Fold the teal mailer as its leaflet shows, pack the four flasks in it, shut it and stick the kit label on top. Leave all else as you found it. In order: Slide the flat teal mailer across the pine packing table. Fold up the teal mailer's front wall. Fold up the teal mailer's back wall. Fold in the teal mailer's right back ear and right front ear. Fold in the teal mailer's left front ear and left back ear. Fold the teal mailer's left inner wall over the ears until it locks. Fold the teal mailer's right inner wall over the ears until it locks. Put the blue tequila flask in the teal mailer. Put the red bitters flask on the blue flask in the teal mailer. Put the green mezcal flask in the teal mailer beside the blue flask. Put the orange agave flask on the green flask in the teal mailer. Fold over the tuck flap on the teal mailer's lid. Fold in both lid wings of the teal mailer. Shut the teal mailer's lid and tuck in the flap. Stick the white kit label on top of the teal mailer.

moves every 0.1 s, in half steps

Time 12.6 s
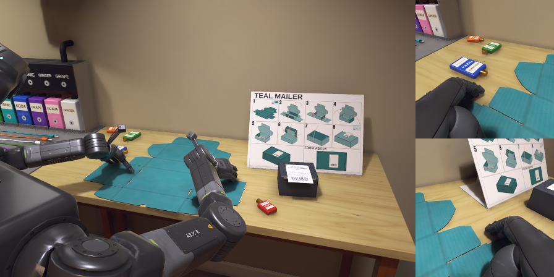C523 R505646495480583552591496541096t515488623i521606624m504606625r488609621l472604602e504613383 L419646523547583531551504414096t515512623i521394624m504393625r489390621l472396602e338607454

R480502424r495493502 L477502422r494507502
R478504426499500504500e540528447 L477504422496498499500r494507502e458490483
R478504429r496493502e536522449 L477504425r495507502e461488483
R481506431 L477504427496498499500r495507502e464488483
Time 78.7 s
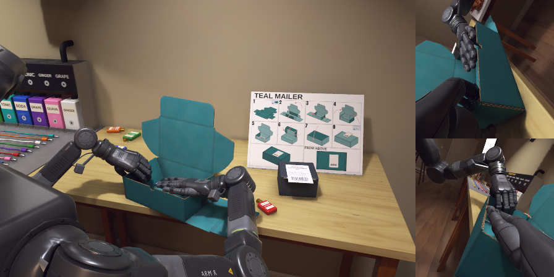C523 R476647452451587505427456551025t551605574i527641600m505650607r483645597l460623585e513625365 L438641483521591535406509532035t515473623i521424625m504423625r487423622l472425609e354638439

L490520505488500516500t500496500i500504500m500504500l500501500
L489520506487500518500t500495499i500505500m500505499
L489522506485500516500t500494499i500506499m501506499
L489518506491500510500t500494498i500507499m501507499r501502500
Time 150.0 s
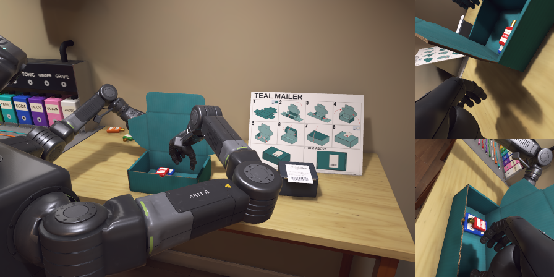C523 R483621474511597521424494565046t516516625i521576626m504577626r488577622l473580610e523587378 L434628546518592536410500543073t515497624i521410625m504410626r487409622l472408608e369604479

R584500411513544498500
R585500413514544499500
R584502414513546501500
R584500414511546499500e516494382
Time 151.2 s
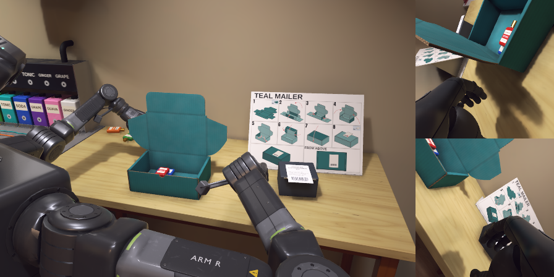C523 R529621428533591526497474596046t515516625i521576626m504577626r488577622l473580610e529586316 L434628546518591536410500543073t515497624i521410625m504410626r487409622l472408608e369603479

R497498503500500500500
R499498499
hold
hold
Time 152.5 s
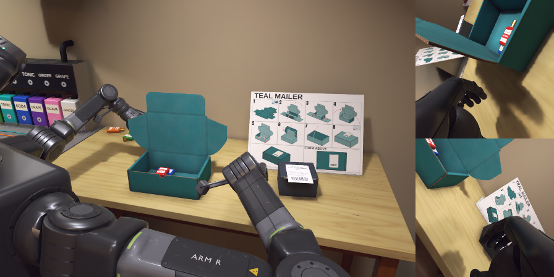C523 R529621429533591526497474596046t515516625i521576626m504577626r488577622l473580610e529586316 L434628546517591536410500543073t515497624i521410625m504410626r487409622l472408608e369603479

B513519502
B521530503
B527539505
B532546506
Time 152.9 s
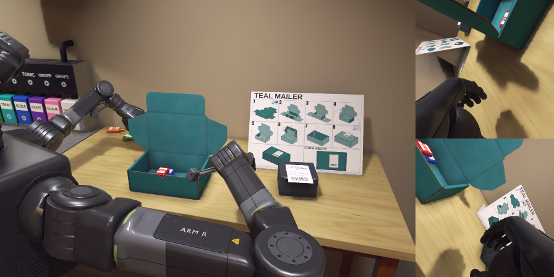C523 R521621447533591526496474596046t515516625i521576626m504577626r488577622l473580610e524586332 L425628563517591537409500542073t515497624i521410625m504410626r487409622l472408608e362603492

B534548506
B534548505
B532545505
B528539505
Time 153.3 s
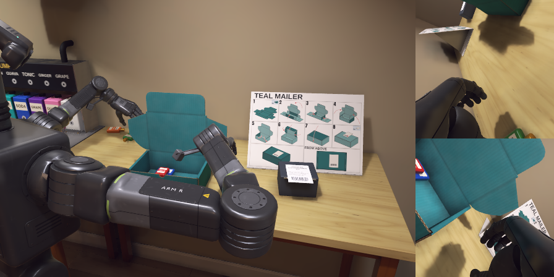C523 R511621473532591526494474596046t515516625i521576626m504577626r488577622l473580610e515586357 L412628588517592537409500541073t515497624i521410625m504410626r487409622l472408608e351603515

B521530504
B514521502
B507510501
hold
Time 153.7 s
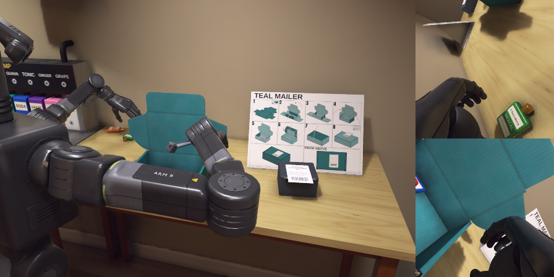C523 R506621483532591527494474596046t516516625i521576626m504577626r488577622l473580610e510586369 L407628597517592537408500540073t515497624i521410625m504410626r487409622l472408608e345604526

hold
hold
hold
hold
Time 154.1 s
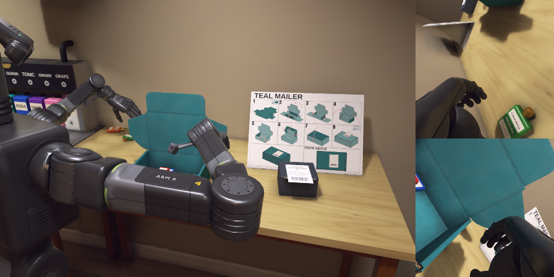C523 R507621482532591527494474596046t515516625i521576626m504577626r488577622l473580610e511586369 L408628595516592537408500540073t515497624i521410625m504410626r487409622l472408608e345603526

hold
hold
hold
hold
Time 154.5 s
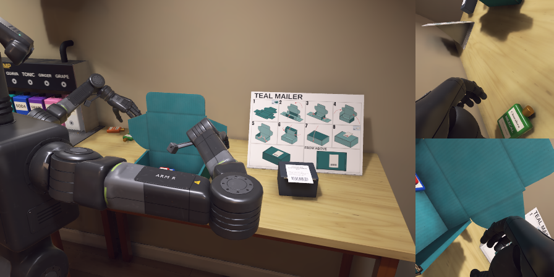C523 R507621482532591527494474596046t515516625i521576626m504577626r488577622l473580610e511586369 L408628596516591537408500540073t515497624i521410625m504410626r487409622l472408608e345603526

hold
R517492458 L500530508500502500500
R536488416 L502560518500504500500
R545484392 L502570515500504500500
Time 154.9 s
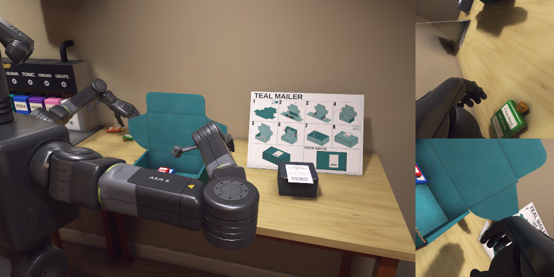C523 R512620471532591527494474596046t516516625i521576626m504577626r488577622l473580610e508583360 L408636598517592536409500542073t515497624i521410625m504410626r487409622l472408608e347603526

R541484399 L502558510503504500500
R527488435 L499550507
R509494476 L499544504
L499526501
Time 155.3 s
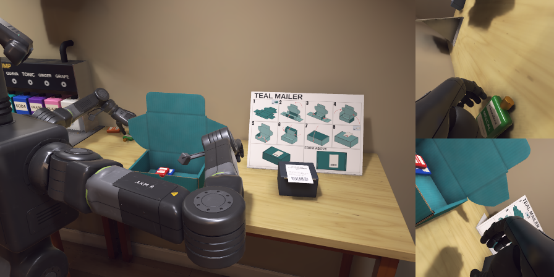C523 R516618460532591527493474596046t516516625i521576626m504577626r488577622l473580610e501578346 L408646599517591537410500543073t515497624i521410625m504410626r487409622l472408608e351603525

hold
L497498500
Lt500497500i500503500m500503500r500502500l500503501
Lt500492500i500509500m500508500r500508500l500508501
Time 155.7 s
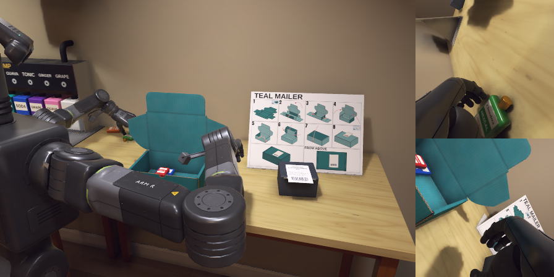C523 R516618460532591527494474596046t516516625i521576626m504577626r488577622l473580610e501578346 L409647599517591537410500543070t515496624i521411625m504411626r487410622l472410609e351604525

Lt500488500i500513500m500512500r500511500l500512501
Lt500489500i500513500m500512500r500512500l500512500
Lt500495500i501507500m500505500r500510500l500503500
Lt500502500i501500500m500501500r500506500l500504500
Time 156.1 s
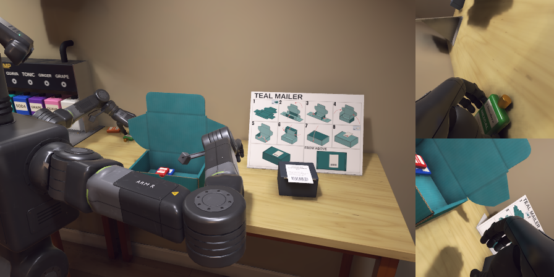C523 R517618460532591527494474596046t516516625i521576626m504577626r488577622l473580610e501579346 L409647599517591537410500543052t515488625i521421625m504421626r487424622l472421610e351604525

Lt500493499i500503500m500502499
Lt501483498i500507499m500504499
Lt501477497i500510499m500506499
Lt501480497i500511499
Lt501479496i500514498m500510498r500503500l500503500
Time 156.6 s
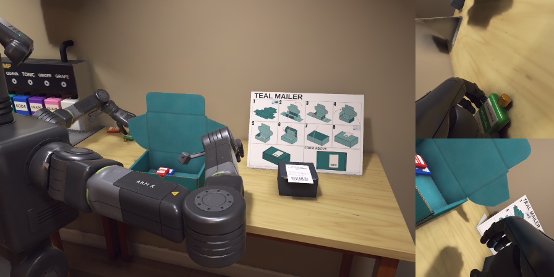C523 R516618460532591527494474596046t516516625i521576626m504577626r488577622l473580610e501579346 L409647599517591537410500543049t515485624i521421625m504421626r487425622l472424609e351603525

hold
Lr500504499
Lt501479496
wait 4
L496494499
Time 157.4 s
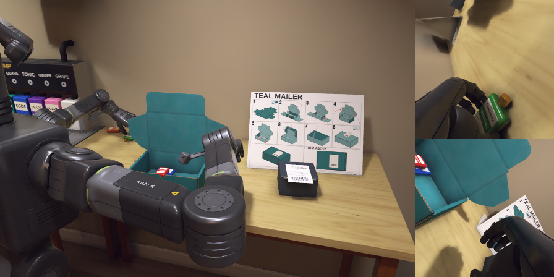C523 R517618460532591527494474596046t516516625i521576626m504577626r488577622l473580610e501579346 L409647599517591537410500543049t516485624i521422625m504422626r487427622l472427609e351603525

L492468488
L490442472
L483442447
L477460425t499478496m500508498
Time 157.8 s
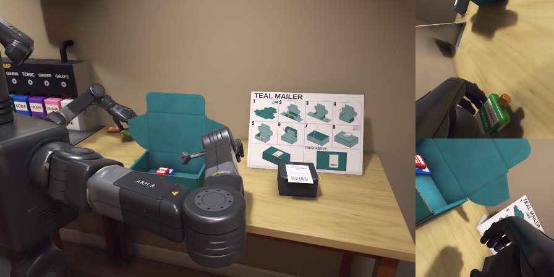C523 R516618460532591527494474596046t516516625i521576626m504577626r488577622l473580610e501578346 L406638592517591537410499543049t516486624i521422625m504422626r487427622l472427609e343610524

L472478409
L470486399
L470494394
L470494394
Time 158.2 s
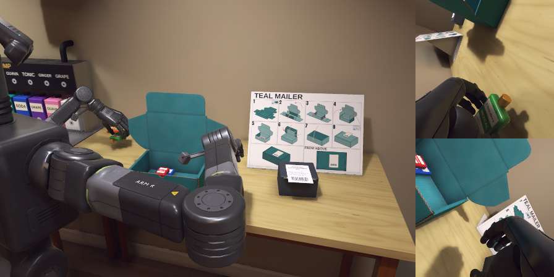C523 R516618460532591527494474596046t516516625i521576626m504577626r488577622l473580610e501579346 L400636571517591538410499543049t515486624i521422625m504422626r487427622l472427609e328623517

L470494394
L470492394
L470494394
L468494395
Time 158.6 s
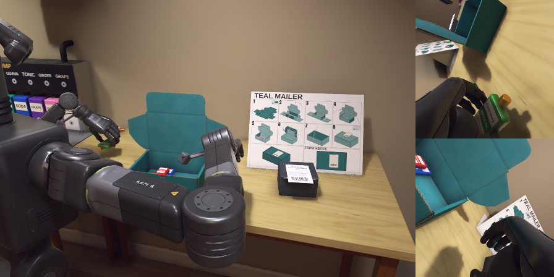C523 R516618460532591527494474596046t516516625i521576626m504577626r488577622l473580610e501579346 L394634550517591538410499543049t515486624i521422625m504422626r487427622l472427609e315631509

L470494397
L470492397
L470492397
L479492399
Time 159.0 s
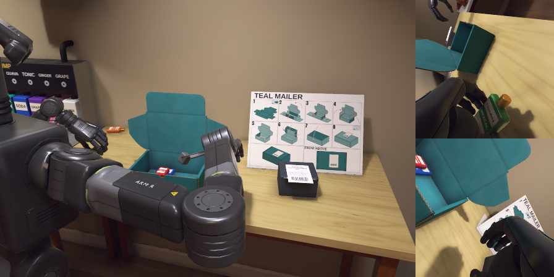C523 R516618460532591527494474596046t516516625i521576626m504577626r488577622l473580610e501579346 L389633531517591538410499543049t515486624i521422625m504422626r487427622l472427609e304634501

L523484421499498499500
L576472447499494499500
L603466459497492500500e620506547
L499502504499500501500
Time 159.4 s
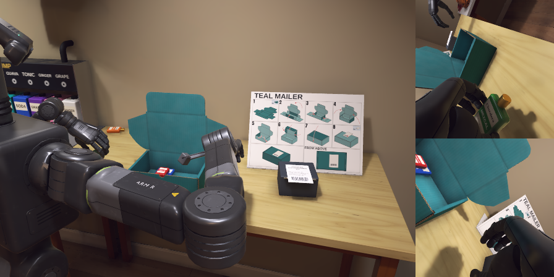C523 R517618460532591527494474596046t516516625i521576626m504577626r488577622l473580610e501579346 L393631520517591538409499541049t515486624i521422625m504422626r487427622l472427609e307635502

hold
hold
hold
hold
hold
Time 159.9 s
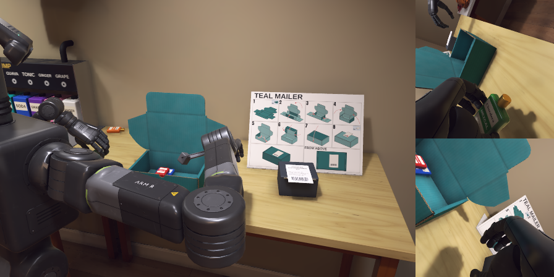C523 R516618460532591527494474596046t516516625i521576626m504577626r488577622l473580610e501579346 L393631520517591537409499542049t515486624i521422625m504422626r487427622l472427609e307635502

Le478478509
Le456450519
Le444432525
Le449428524
